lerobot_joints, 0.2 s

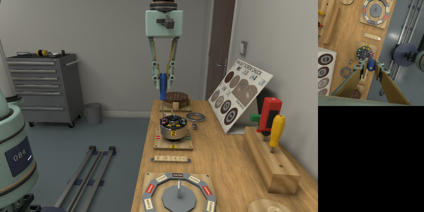R joints -6 25 108 0 47 88, 713 68 236, 0 0 -100, -99 -13 0, 25. Torso joints 153. Camera 731 -645 432, -4 93 -38, 100 5 0
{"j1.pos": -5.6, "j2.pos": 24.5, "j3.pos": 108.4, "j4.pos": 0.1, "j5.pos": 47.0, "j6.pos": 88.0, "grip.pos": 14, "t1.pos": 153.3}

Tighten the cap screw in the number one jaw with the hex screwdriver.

{"j1.pos": -5.6, "j2.pos": 24.6, "j3.pos": 108.5, "j4.pos": 0.1, "j5.pos": 46.9, "j6.pos": 108.0, "grip.pos": 0, "t1.pos": 153.2}
